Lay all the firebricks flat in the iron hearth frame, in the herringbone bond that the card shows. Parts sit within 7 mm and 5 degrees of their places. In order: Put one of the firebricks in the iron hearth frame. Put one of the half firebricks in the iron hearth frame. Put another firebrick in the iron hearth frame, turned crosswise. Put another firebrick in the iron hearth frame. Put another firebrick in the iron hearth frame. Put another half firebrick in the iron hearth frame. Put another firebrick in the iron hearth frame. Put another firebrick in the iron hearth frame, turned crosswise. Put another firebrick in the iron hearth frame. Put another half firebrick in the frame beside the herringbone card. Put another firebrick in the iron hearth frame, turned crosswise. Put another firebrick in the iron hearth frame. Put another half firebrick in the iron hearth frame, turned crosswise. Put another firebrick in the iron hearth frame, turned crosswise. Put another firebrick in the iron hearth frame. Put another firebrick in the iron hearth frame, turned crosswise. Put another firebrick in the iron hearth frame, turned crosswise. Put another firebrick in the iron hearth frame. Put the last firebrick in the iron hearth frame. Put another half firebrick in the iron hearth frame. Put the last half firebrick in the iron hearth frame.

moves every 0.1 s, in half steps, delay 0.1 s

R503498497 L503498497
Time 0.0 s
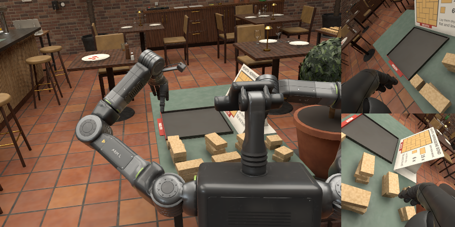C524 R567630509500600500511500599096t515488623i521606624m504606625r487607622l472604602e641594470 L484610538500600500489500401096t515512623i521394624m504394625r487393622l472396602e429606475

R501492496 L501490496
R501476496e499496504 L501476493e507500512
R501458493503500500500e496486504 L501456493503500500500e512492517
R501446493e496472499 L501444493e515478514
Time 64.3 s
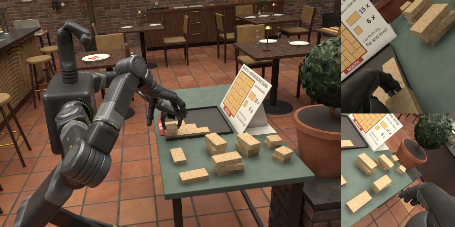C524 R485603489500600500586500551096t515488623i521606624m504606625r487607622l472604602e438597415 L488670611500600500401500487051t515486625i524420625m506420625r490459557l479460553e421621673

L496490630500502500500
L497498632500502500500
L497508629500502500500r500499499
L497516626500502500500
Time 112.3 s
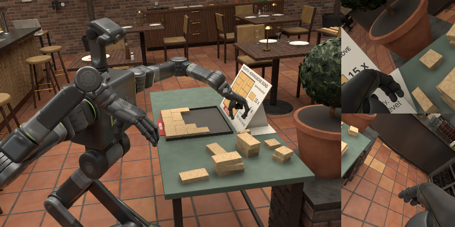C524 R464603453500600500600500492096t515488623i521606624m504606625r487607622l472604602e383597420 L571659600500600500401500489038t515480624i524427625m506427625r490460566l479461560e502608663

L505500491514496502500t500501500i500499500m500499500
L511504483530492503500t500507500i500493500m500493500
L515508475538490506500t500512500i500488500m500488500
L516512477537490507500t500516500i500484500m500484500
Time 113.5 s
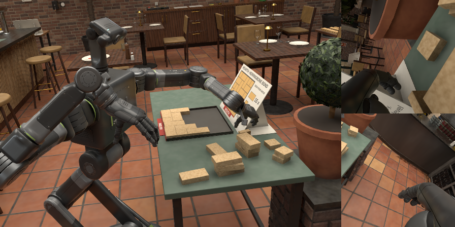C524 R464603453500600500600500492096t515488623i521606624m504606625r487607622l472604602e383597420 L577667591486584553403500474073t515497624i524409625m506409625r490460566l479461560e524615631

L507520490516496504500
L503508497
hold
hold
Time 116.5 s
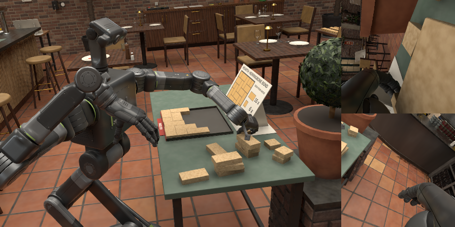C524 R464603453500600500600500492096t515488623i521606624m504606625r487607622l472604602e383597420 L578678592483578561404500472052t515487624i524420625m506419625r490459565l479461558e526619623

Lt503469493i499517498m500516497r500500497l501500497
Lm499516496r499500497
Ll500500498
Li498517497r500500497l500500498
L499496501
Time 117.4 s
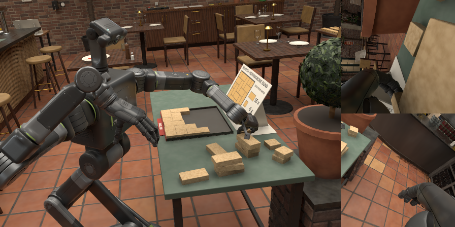C524 R464603453500600500600500492096t515488623i521606624m504606625r487607622l472604602e383597420 L578676592483578560404500472051t516486624i523420625m506420625r490459557l479460552e526619624

L483470503491500497500
L475470507487500496500
L464472515479500494500t502469492r499499499l500499499
L454474523471498492500
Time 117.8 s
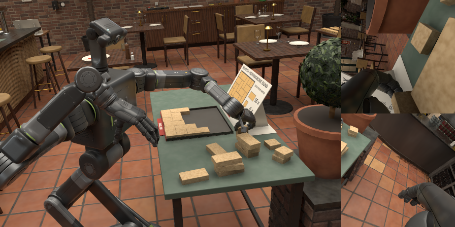C524 R464603453500600500600500492096t515488623i521606624m504606625r487607622l472604602e383597420 L574671593485583554404500472051t516486624i523420625m506420625r490458557l478459551e525617629

L446476532466498490500
L445480536461498489500
L448486544457498487500
L455492554456496489500
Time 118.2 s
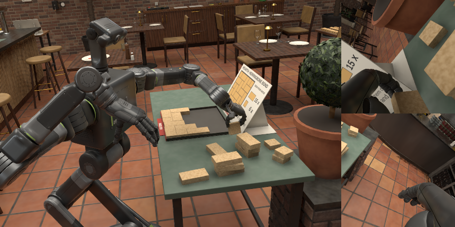C524 R464603453500600500600500492096t515488623i521606624m504606625r487607622l472604602e383597420 L563667599492595529404501471051t515486624i523420625m506420625r490458556l478458551e513614651

L460496569454496487500
L465498582451496485500
L466498595450496483500
L468498596450496483500
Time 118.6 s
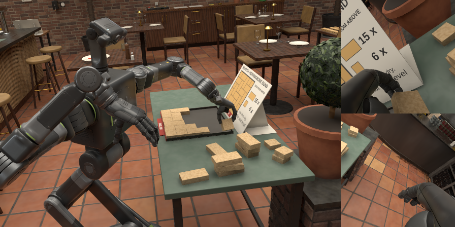C524 R464603453500600500600500492096t515488623i521606624m504606625r487607622l472604602e383597420 L557667611500600501405500469051t515486624i523420625m506420625r490458556l478458551e497609668

L468500593450498483500e345436560
L468506590450498483500e356448540
L468514587450496483500
L468522587451496482500
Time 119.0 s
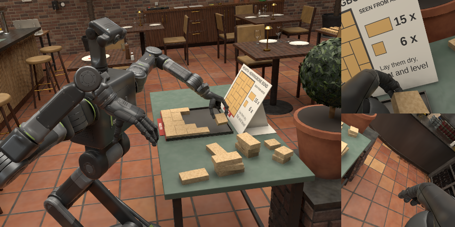C524 R464603453500600500600500492096t515488623i521606624m504606625r487607622l472604602e383597420 L551668628511594468406500467051t515486624i523420625m506420625r490458556l478458551e467597681

L469528583454496482500
L473530573458498483500
L478528556466498487500
L486522539473498491500
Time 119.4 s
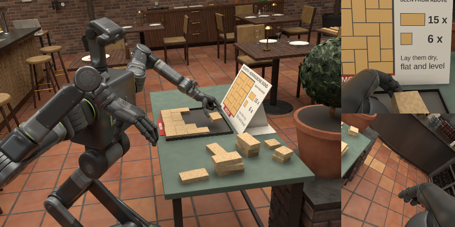C524 R464603453500600500600500492096t515488623i521606624m504606625r487607622l472604602e383597420 L545673643522578442406500465051t515486624i523420625m506420625r490458556l478458551e451593682

L491518524480498492500
L495516514487500493500
L496512507493500496500
hold
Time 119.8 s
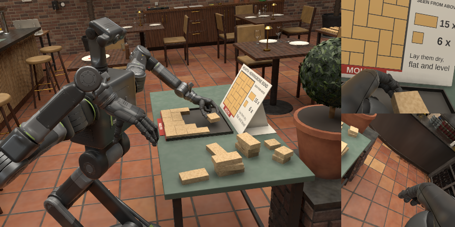C524 R464603453500600500600500492096t515488623i521606624m504606625r487607622l472604602e383597420 L543677647526569433407501464051t515486624i523420625m506420625r490458556l478458551e450595683

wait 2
L501498499
L501500499
L501508499496500499500
L501518499493500499500
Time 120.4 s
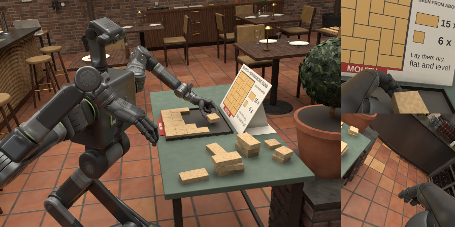C524 R464603453500600500600500492096t515488623i521606624m504606625r487607622l472604602e383597420 L543677648526569432407501464051t515486624i523420625m506420625r490458556l478458551e450596683

L503524500493500499500
L501522499494500497500
L500518500496500499500
L499514499
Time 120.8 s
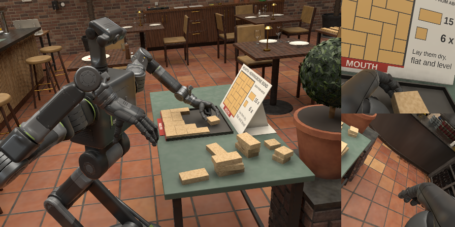C524 R464603453500600500600500492096t515488623i521606624m504606625r487607622l472604602e383597420 L543682648527565429407500464051t515486624i523420625m506420625r490458556l478458551e452600683

L501510499
L501508499
L501504499
hold
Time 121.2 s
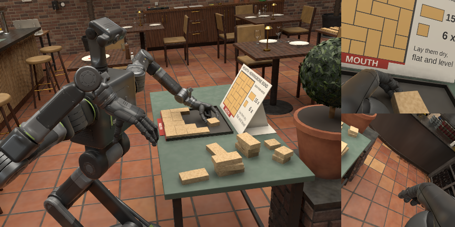C524 R464603453500600500600500492096t515488623i521606624m504606625r487607622l472604602e383597420 L543684648527564428407500464051t515486624i523420625m506420625r490458556l478458551e453601683

L501500499
hold
hold
L501500499500500500500t501476496i500512498m499511498r500499500
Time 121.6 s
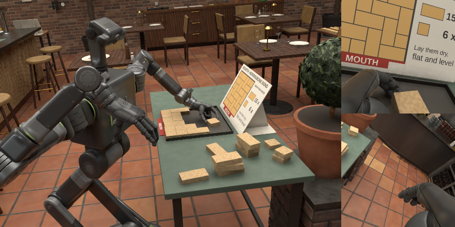C524 R464603453500600500600500492096t515488623i521606624m504606625r487607622l472604602e383597420 L543685648527564428407500464051t515486624i523420625m506420625r490458556l478458551e453601683

Lt500492500i500504500m500504500
Lt500501500i500499500m500499500r500501500
Lt500501500i499498500r500501500
Lt500501500i500498500m500498500
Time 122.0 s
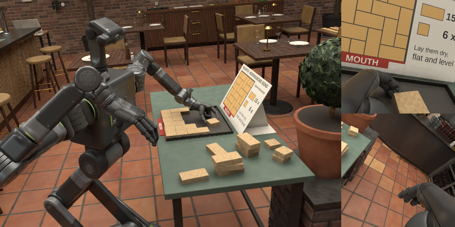C524 R464603453500600500600500492096t515488623i521606624m504606625r487607622l472604602e383597420 L543685648527564428407500464055t514489624i523419625m507419625r490458556l478458551e453602683

Lt500501500i500498500m500497500
Lt501505499i500495500m500493500r500500501l500501501
Lt501510499i500490500m500486500r500502503
Lt501508500i500492500m499486500r500501506l501502505
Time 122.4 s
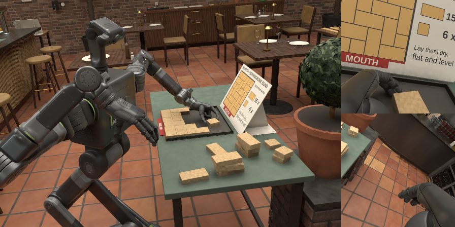C524 R464603453500600500600500492096t515488623i521606624m504606625r487607622l472604602e383597420 L543685648527564428407500464067t515494624i523413626m507412625r490459557l478459551e453602683

Lm499489500r500501504l501501503
Lt500500501m499494500r500500503l501501506
Lr500500502
L501498499m499499500r500500502l500501504
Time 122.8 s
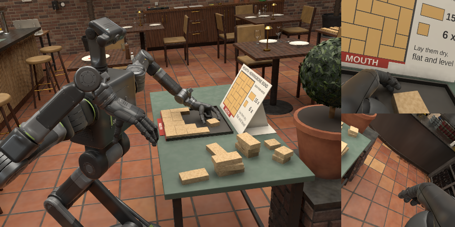C524 R464603453500600500600500492096t515488623i521606624m504606625r487607622l472604602e383597420 L543685648527564428407500464078t515498625i523409625m506402625r490460562l479461558e453602683

L501496499501500501500m499500500r500500502l500500502
L500492497506500503500m499502500r500500502
L501484496514500505500m500504500r500500502
L503480491522500509500m501506500r500500502
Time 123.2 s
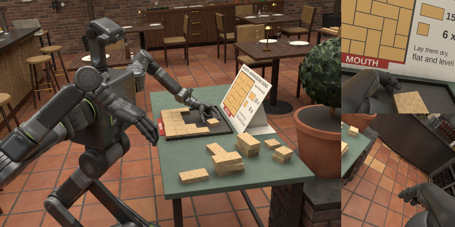C524 R464603453500600500600500492096t515488623i521606624m504606625r487607622l472604602e383597420 L543684648526568431407500464077t515498625i523409625m505404625r490460565l478461560e452600683

L505478489530500512500
L505480486536500514500
L507480484540502516500m500501500
L508482483544502517500
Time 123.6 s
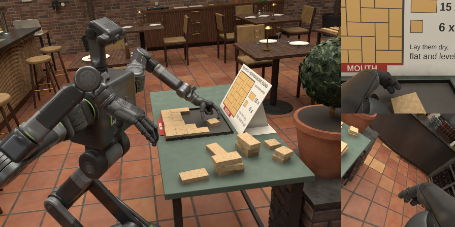C524 R464603453500600500600500492096t515488623i521606624m504606625r487607622l472604602e383597420 L543680646519584449407500464074t515498625i523409625m506408625r490460566l478461560e450598683

L511486480550502520500
L512486478554500521500
L512488476559500522500
L509490476559500522500
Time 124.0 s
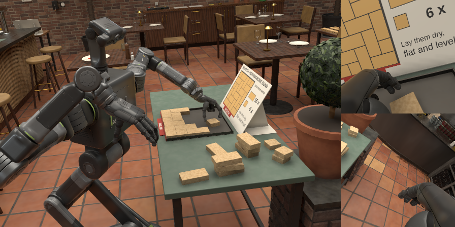C524 R464603453500600500600500492096t515488623i521606624m504606625r487607622l472604602e383597420 L545678644507598482406500465074t515498625i523409625m506408625r490460566l478461560e458598682

L506494481540500516500
hold
L501500501504500501500
L500500500
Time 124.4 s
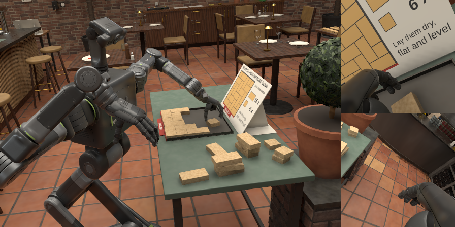C524 R464603453500600500600500492096t515488623i521606624m504606625r487607622l472604602e383597420 L545678642500600499406500465074t515498625i523409625m506408625r490460566l478461560e466599681

hold
L500510500t500496500i500505500m500506500
L499530501t500491500i500511500m500511500
L497538500t500490500i500512500m500512500
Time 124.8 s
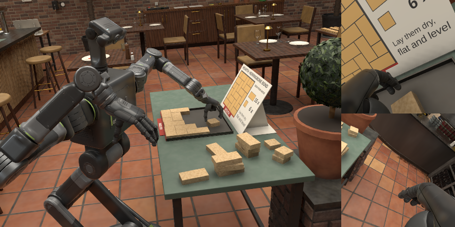C524 R464603453500600500600500492096t515488623i521606624m504606625r487607622l472604602e383597420 L545680642500600500406500465065t515494625i523414625m506414625r490460566l478461560e467599681

L497530500t500490500i500511500m500512500
L500514500t500491500i501500500m500505500
Lt500497500i500502500m500501500
Lt501485498i499507499m500506498r500500497l501500498
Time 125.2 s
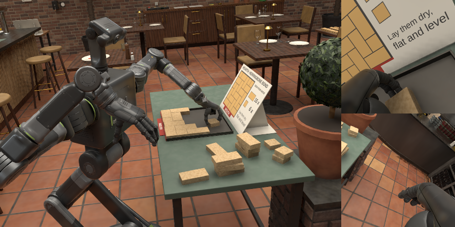C524 R464603453500600500600500492096t515488623i521606624m504606625r487607622l472604602e383597420 L545684643500600500406500465054t515489625i524419626m506420625r490460566l478461560e468600681

Lt502474495i498514498m500512497
Lt502471494i499515497m499514496r500500497l501500497
Lt502469493i499518497m499517496r500500497
Lr500500497l501500498
L503500497r500500497l500500498
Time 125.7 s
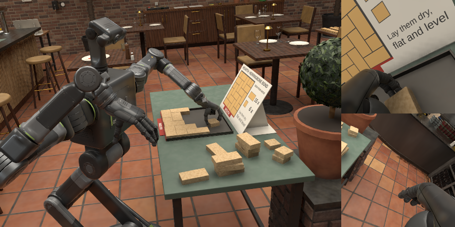C524 R464603453500600500600500492096t515488623i521606624m504606625r487607622l472604602e383597420 L545684643500600500406500465051t515487625i524421625m506421625r490460562l479461556e468600681

Lr500500497l500500498
hold
L503500497r500499497l500499498
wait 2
L502474513r500499499l500499498
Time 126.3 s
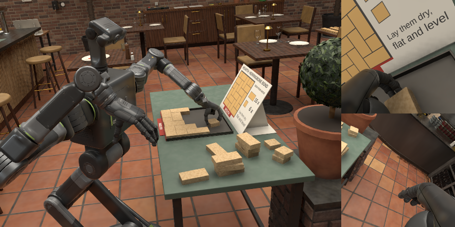C524 R464603453500600500600500492096t515488623i521606624m504606625r487607622l472604602e383597420 L545684642500600500406500465051t515488624i524422625m506422625r490459557l478460553e469600681

L501452531500504500500
L501440572500510500500
L499444606501516501500m500515496r499499499e418470508
L499458633501520501500e429466502
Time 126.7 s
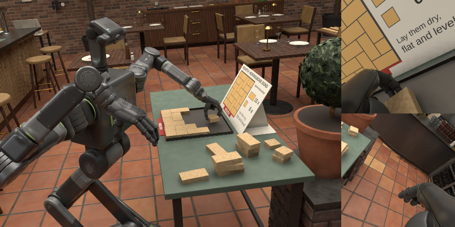C524 R464603453500600500600500492096t515488623i521606624m504606625r487607622l472604602e383597420 L545677649500600500405500468051t515488625i524422625m506422625r490459557l478459551e462597682

L499474636500522500500e453466497
L500488634500520500500e473470497
L503498626500518500500e491484497
L502510600501516499500e499508501
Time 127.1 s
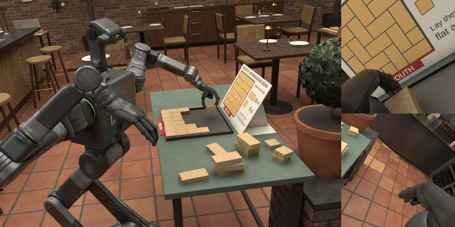C524 R464603453501600500600499492096t515488623i521606624m504606625r487607622l472604602e383597420 L545672679499600500402499483051t515488625i524422625m507422625r490458556l478459551e451590682

L502520571501512499500e506518503
L501518537
L500508514
hold
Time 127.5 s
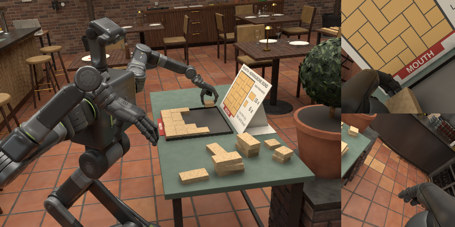C524 R464603453500600500600500492096t515488623i521606624m504606625r487607622l472604602e383597420 L545675692500600500401500489051t515488625i524422625m507422625r490458556l478459551e452593682

hold
hold
Lt504468493r500499500
L498496496
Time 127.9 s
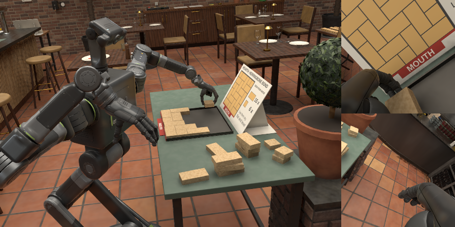C524 R464603453500600500600500492096t515488623i521606624m504606625r487607622l472604602e383597420 L545675692500600500401500489051t515488625i524422625m507422625r490458556l478459551e452593682

hold
hold
hold
L503512500500504500500
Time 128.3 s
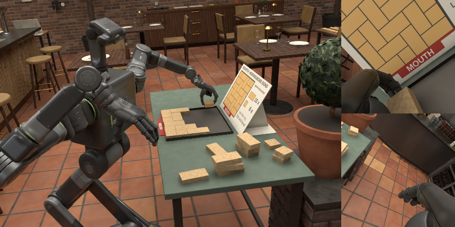C524 R464603453500600500600500492096t515488623i521606624m504606625r487607622l472604602e383597420 L545675692500600500401500489051t516488625i524422625m507422625r490457556l478459551e452592682

L503526503
L503534503499504499500
L501528501
L500522503
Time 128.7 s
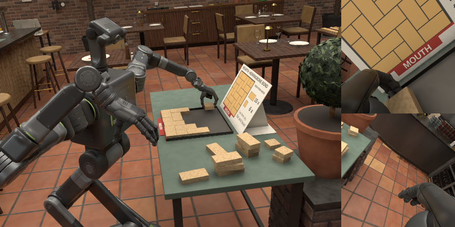C524 R464603453500600500600500492096t515488623i521606624m504606625r487607622l472604602e383597420 L545681692500600499400500492051t516488625i524422625m507422625r490457556l478459551e453595682

L500514503
L500508503
hold
Lt501468493
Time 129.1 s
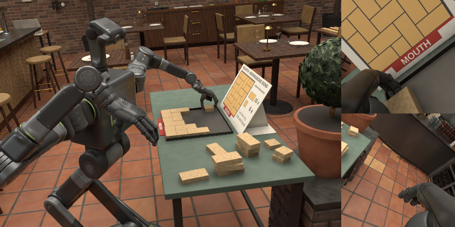C524 R464603453500600500600500492096t515488623i521606624m504606625r487607622l472604602e383597420 L545684693500600499400500492051t516488625i524422625m507422625r490457556l478459551e454597683

hold
L500498497
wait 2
L501500499501498501500t500484498i499508499m500508498
Lt501500500i500501500m500501500
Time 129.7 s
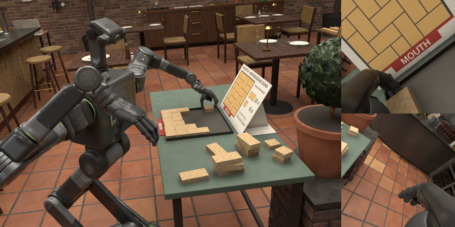C524 R464603453500600500600500492096t515488623i521606624m504606625r487607622l472604602e383597420 L545684693500600499400500491051t516488625i524422625m507422625r490457556l478459551e455596682

L500498497500498500500t500501500i500499500m500499500
L500496497t500501500i500498500m500498500
L499494499501498496500t500501500i500498500m500498500
L500490497501500493500t500502500i500497500m500498500
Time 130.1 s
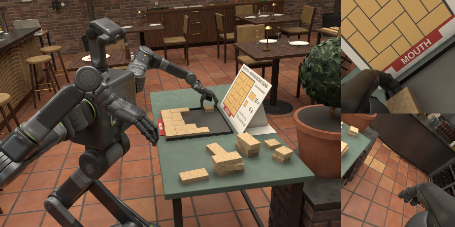C524 R464603453500600500600500492096t515488623i521606624m504606625r487607622l472604602e383597420 L545684693501600500401501490056t516491625i524419625m507419625r490457556l478459551e455596682

L500490497501500490500t500504500i500495500m500495500r500501502l500500502
L501492496501500490500t499503500r500502506l500501503
L508494497501500493500t499501500r500501505l501502506
L517496499t499499500
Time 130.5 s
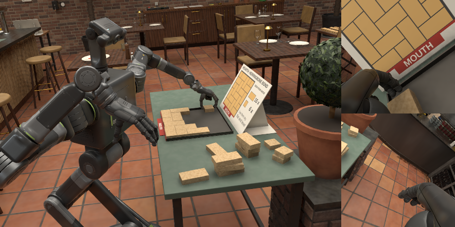C524 R464603453500600500600500492096t515488623i521606624m504606625r487607622l472604602e383597420 L545682693507600500401507490064t516494625i524415625m507415625r490459561l478460554e453595683

L523498499r500500502l500500503
L524498501r500500502l500500502
L524498501t500498500r500500502
L523498502r500500502
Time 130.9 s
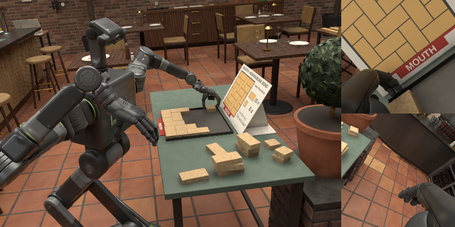C524 R464603453500600500600500492096t515488623i521606624m504606625r487607622l472604602e383597420 L550682694508600500401508490064t515493625i524415625m507415625r490459563l478461558e456597682

L520498499r500500502l501500501
L517498499
Lt500498499r500501501
Lr500501501l500500501
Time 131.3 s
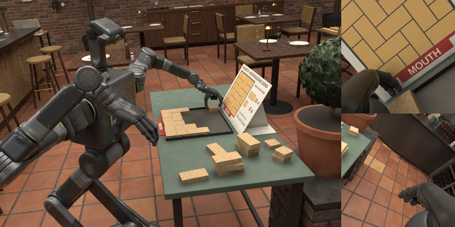C524 R464603453500600500600500492096t515488623i521606624m504606625r487607622l472604602e383597420 L553682694507600500401507490065t515494624i524415625m507415625r490459565l479461559e459598682

hold
Lt500496500
hold
L500492497t499501501i500495500m499495500
L494484497t499502501i500494500m499494500
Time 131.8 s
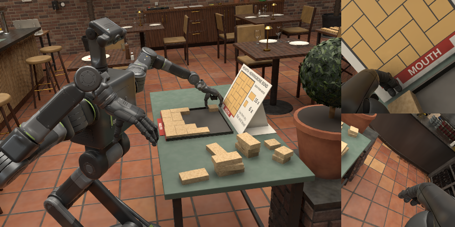C524 R464603453500600500600500492096t515488623i521606624m504606625r487607622l472604602e383597420 L553682694508600500401508490066t515494624i524413625m507413625r490460566l478461560e458598682

L493468490500502500500t500502501
L493450475500506500500t500502500m500498500
L497436445500512503500
L497436412500522503500
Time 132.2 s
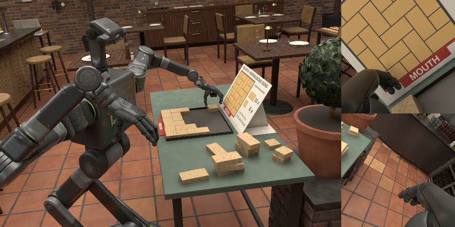C524 R464603453500600500600500492096t515488623i521606624m504606625r487607622l472604602e383597420 L552674689508600500400508494073t514497625i524409625m506409625r490460566l478461560e454594682

L498442385502528504500e482486499
L496452373500532506500
L497462369500532506500
L496470367499534504500
